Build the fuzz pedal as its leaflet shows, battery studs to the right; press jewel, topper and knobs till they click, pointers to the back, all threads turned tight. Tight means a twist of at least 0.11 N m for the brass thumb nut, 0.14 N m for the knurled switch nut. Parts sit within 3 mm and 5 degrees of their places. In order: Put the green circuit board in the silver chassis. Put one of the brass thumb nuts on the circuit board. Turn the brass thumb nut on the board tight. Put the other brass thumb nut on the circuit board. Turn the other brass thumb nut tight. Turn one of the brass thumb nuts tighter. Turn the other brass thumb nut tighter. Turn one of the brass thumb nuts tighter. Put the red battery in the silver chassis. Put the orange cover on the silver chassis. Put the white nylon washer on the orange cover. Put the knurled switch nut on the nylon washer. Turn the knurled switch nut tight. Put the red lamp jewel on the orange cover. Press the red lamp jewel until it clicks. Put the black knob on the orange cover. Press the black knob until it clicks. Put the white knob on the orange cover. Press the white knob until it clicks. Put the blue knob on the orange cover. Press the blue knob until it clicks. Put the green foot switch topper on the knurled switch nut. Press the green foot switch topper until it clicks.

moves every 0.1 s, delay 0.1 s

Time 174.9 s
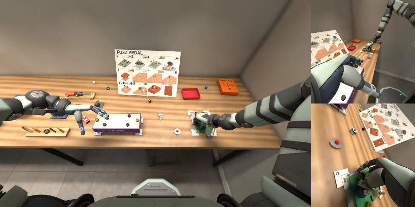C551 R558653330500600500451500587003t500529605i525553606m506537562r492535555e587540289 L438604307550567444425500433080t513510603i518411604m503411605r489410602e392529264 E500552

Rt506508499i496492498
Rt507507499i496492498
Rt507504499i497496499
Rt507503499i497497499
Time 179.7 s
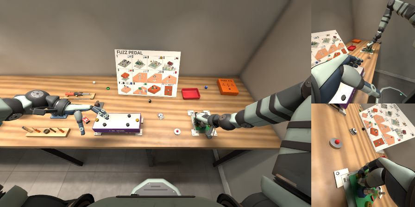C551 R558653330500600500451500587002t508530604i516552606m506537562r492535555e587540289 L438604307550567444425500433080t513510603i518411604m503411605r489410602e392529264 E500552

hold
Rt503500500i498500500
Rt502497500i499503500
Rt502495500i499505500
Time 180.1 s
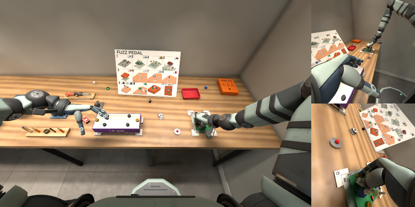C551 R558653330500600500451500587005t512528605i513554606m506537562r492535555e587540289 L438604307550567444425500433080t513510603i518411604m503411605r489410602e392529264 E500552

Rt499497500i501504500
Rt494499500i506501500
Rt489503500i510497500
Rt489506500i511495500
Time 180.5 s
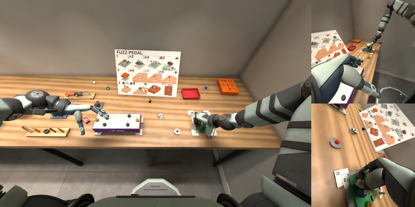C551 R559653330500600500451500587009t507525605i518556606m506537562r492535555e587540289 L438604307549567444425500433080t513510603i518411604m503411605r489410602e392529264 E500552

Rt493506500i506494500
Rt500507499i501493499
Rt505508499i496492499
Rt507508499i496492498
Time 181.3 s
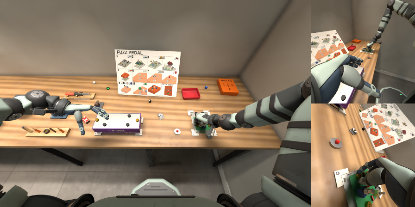C551 R559653330500600500451500587000t504532605i521549606m506537562r492535555e587540289 L438604307550567444425500433080t513510603i518411604m503411605r489410602e392529264 E500552

Rt508504498i496496498
Rt508505498i495496498
Rt508505498i496495498
Rt507506498i497494498
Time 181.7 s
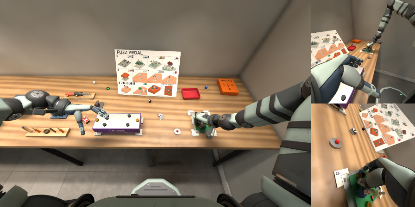C551 R558653330500600500451500587003t509529605i515552606m506537562r492535555e587540289 L438604307550567444425500433080t513510603i518411604m503411605r489410602e392529264 E500552

Rt506507498
Rt503499500i499502500
Rt502496500i499505500
Rt501496500
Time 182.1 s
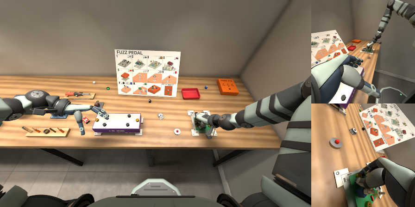C551 R558653330500600500451500587007t514527605i513556606m506537562r492535555e587540289 L438604307550567444425500433080t513510603i518411604m503411605r489410602e392529264 E500552

Rt496497500i504503500
Rt491501500i509499500
Rt488504500i511496500
Rt491507500i508494500
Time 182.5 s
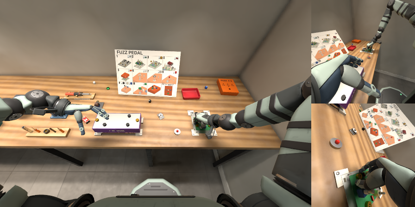C551 R559653330500600500451500587008t505526605i521556606m506537562r492535555e587540289 L438604307549567444425500433080t513510603i518411604m503411605r489410602e392529264 E500552

Rt497507499i503494499
Rt503508499i498493499
Rt506508499i495492499
Rt507504500i496495499
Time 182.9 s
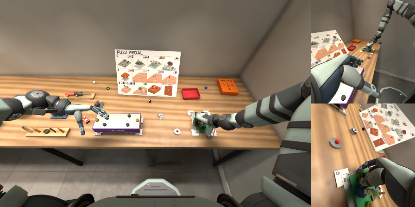C551 R559653330500600500451500587000t503533604i522548606m506537562r492535555e587540289 L438604307549567444425500433080t513510603i518411604m503411605r489410602e392529264 E500552

hold
Ri497497498
Rt507504499
Rt508504498i496496498
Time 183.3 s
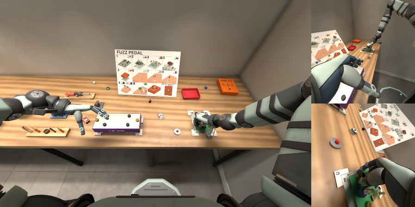C551 R559653330500600500451500587000t505532605i520550605m506537562r492535555e587540289 L438604307550567444425500433080t513510603i518411604m503411605r489410602e392529264 E500552

Rt508504498i495496498
Rt508505498
Rt507506498i496494498
Rt506507498
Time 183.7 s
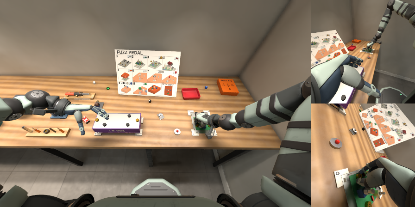C551 R559653330500600500451500587003t510529605i515552605m506537562r492535555e587540289 L438604307550567444425500433080t513510603i518411604m503411605r489410602e392529264 E500552

Rt503500499i498501500
Rt502497499i499504500
Rt502496500i500505500
Rt498497500i502503500
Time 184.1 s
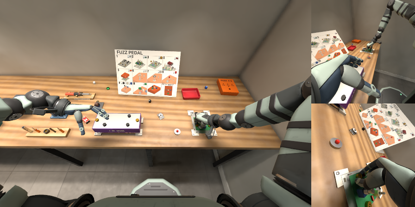C551 R559653330500600500451500587007t513526604i512556605m506537562r492535555e587540289 L438604307550567444425500433080t513510603i518411604m503411605r489410602e392529264 E500552

Rt493499500i507501500
Rt489503500i511497500
Rt489505500i510494500
Rt494506500i505494500
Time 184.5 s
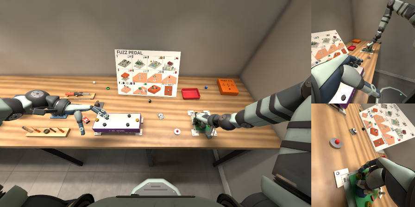C551 R559653330500600500451500587006t503527604i523554606m506537562r492535555e587540289 L438604307549567444425500433080t513510603i518411604m503411605r489410602e392529264 E500552

Rt501507499i500493499
Rt506508499i496492498
Rt506508499i495493498
Rt506504500i497496499
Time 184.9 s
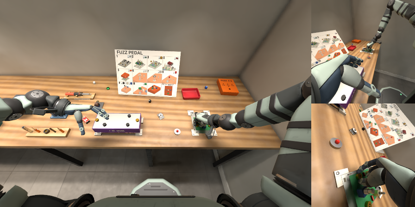C551 R559653330500600500451500587000t503533604i522548605m506537562r492535555e587540289 L438604307549567444425500433080t513510603i518411604m503411605r489410602e392529264 E500552

Ri497497499
Rt507503499i497497499
Rt508503499i496497499
Rt508504498i496496498
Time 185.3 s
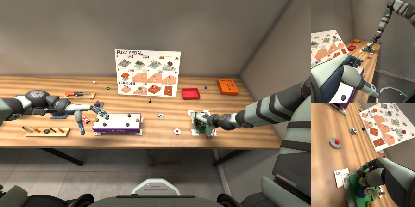C551 R558653330500600500451500587000t505531604i519550606m506537562r492535555e587540289 L438604307550567444425500433080t513510603i518411604m503411605r489410602e392529264 E500552

Rt508505498i496496498
Rt508506498i496495498
hold
hold
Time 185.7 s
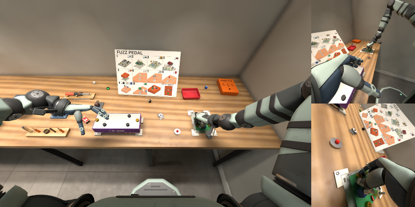C551 R559653330500600500451500587003t511529605i514552605m506537562r492535555e587540289 L438604307550567444425500433080t513510603i518411604m503411605r489410602e392529264 E500552

Rt502498500i498503500
Rt502495500i499505500
R500500499t500496500
Rt495498500i505502500
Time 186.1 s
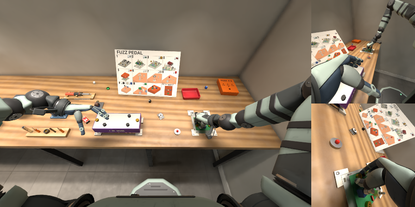C551 R558653330500600500451500587009t513525605i513557605m506537562r492535555e587540289 L438604307550567444425500433080t513510603i518411604m503411605r489410602e392529264 E500552

Rt490502500i510498500
Rt488505500i511495500
Rt492506500i507494500
Rt498507499i501494499
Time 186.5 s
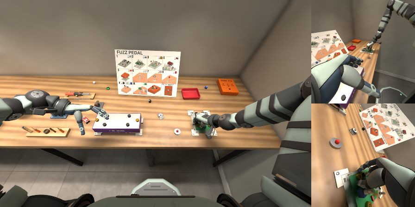C551 R558653330500600500451500587002t501529605i525552606m506537562r492535555e587540289 L438604307550567444425500433080t513510603i518411604m503411605r489410602e392529264 E500552

Rt504508499i497493499
Rt507508499i496492499
Rt507504500i497495499
Ri497497499
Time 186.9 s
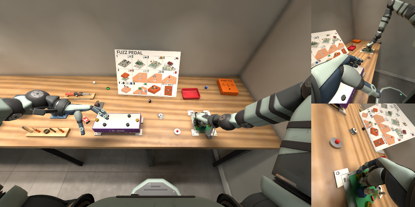C551 R558653330500600500451500587000t503533605i522548606m506537562r492535555e587540289 L438604307550567444425500433080t513510603i518411604m503411605r489410602e392529264 E500552

Rt507503499i497497498
Rt507504499i496497498
Rt508504498i496496498
Rt508505498i495496498
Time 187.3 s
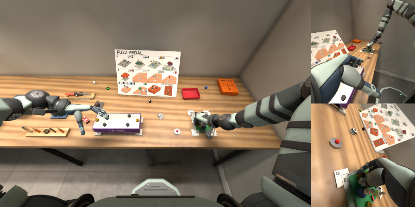C551 R558653330500600500451500587001t506531604i519551605m506537562r492535555e587540289 L438604307550567444425500433080t513510603i518411604m503411605r489410602e392529264 E500552

Rt508505498
Rt508506498i497495498
hold
Rt505499500i498502500
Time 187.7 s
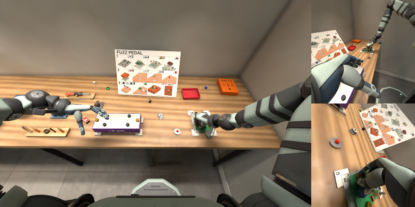C551 R558653330500600500451500587003t510529604i514552605m506537562r492535555e587540289 L438604307550567444425500433080t513510603i518411604m503411605r489410602e392529264 E500552

Rt503496500i498505500
Rt503496500i499505500
Rt498497500i503503500
Rt492500500i508500500
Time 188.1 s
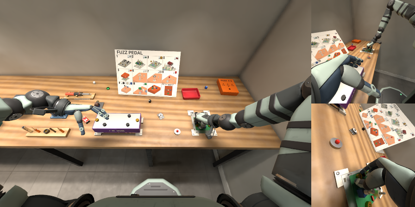C551 R558653330500600500451500587010t512525604i515557605m506537562r492535555e587540289 L438604307550567444425500433080t513510603i518411604m503411605r489410602e392529264 E500552

Rt488504500i511496500
Rt489506500i509494500
Rt496507500i504494500
Rt502508499i498493499
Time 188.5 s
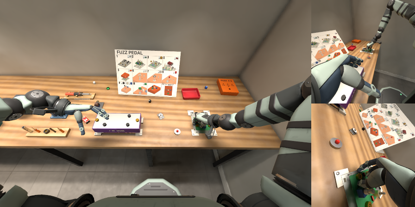C551 R558653330500600500451500587002t500529605i525552605m506537562r492535555e587540289 L438604307550567444425500433080t513510603i518411604m503411605r489410602e392529264 E500552

Rt506509499i495492499
Rt507505500
Ri497496499
Rt506504499
Rt507504498i497497498
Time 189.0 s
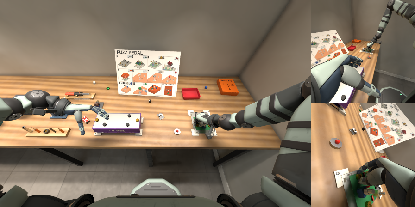C551 R558653330500600500451500587000t504533605i521549606m506537562r492535555e587540289 L438604307550567444425500433080t513510603i518411604m503411605r489410602e392529264 E500552

Rt508504498i496497498
Rt509504498i496497498
Ri496496498
Rt509505498i496495498
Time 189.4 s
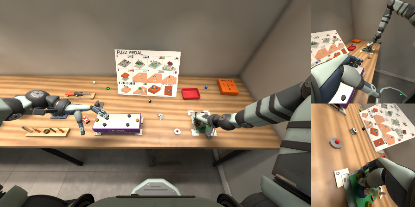C551 R558653330500600500451500587001t506530604i517551605m506537562r492535555e587540289 L438604307550567444425500433080t513510603i518411604m503411605r489410602e392529264 E500552

hold
Rt506506499i499494499
Rt505503499i500498499
Rt505497500i499503500
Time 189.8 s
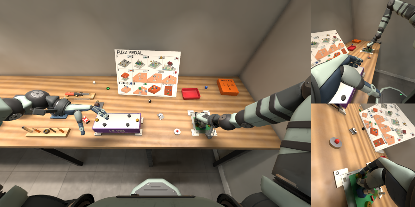C551 R559653330500600500451500587003t509529604i513552605m506537562r492535555e587540289 L438604307549567444425500433080t513510603i518411604m503411605r489410602e392529264 E500552

Rt505495500i499505500
hold
Rt500497500i500503500
Rt499499500
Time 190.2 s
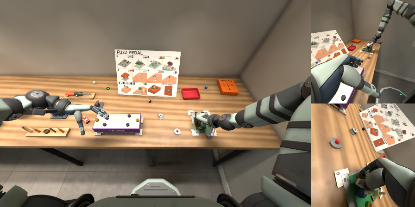C551 R558653330500600500451500587010t514524604i513557605m506537562r492535555e587540289 L438604307550567444425500433080t513510603i518411604m503411605r489410602e392529264 E500552

Ri501501500
Rt501500500i500499500
Rt500499500
Rr500499500
hold
R500495499
R500490499
R501488499
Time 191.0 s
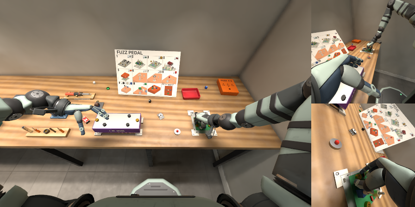C551 R558651330500600500451500587011t513523604i513557605m506537562r492534555e587539288 L438604307549567444425500433080t513510603i518411604m503411605r489410602e392529264 E500552

R501489499
R500493499
R500497499
hold
